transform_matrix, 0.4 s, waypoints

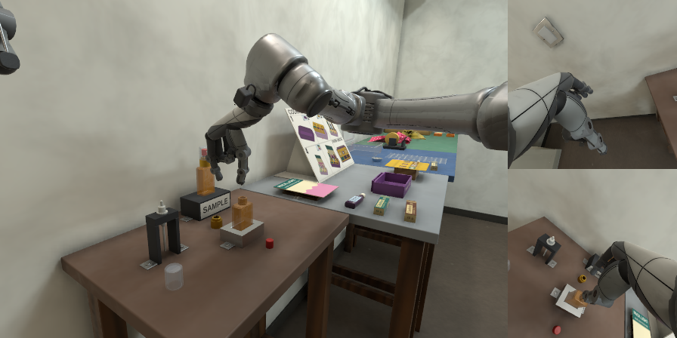R 604 -324 143, -5 -9 -100, 91 -41 -1, 23, tips 14 24 134, 17 78 136, 7 47 79, -11 43 71. L 689 53 319, 0 0 -100, -100 0 0, 104, tips 9 10 133, 25 -112 135, 6 -113 135, -11 -113 131. Camera 446 204 292, 19 -95 -24, -98 -20 1
right matrix: 0.410 0.911 -0.047 0.604 0.907 -0.412 -0.088 -0.324 -0.100 -0.006 -0.995 0.143; gripper: 0.023; thumb: 0.014 0.024 0.134; index: 0.017 0.078 0.136; middle: 0.007 0.047 0.079; ring: -0.011 0.043 0.071
left matrix: 0.001 -1.000 -0.001 0.689 -1.000 -0.001 0.002 0.053 -0.002 0.001 -1.000 0.319; gripper: 0.104; thumb: 0.009 0.010 0.133; index: 0.025 -0.112 0.135; middle: 0.006 -0.113 0.135; ring: -0.011 -0.113 0.131

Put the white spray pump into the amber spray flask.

right matrix: 0.414 0.910 -0.013 0.672 0.910 -0.414 -0.019 -0.259 -0.023 -0.004 -1.000 0.153; thumb: 0.014 0.023 0.134; middle: 0.007 0.047 0.080; ring: -0.011 0.043 0.070
left matrix: 0.001 -1.000 -0.002 0.690 -1.000 -0.001 0.002 0.054 -0.002 0.002 -1.000 0.318
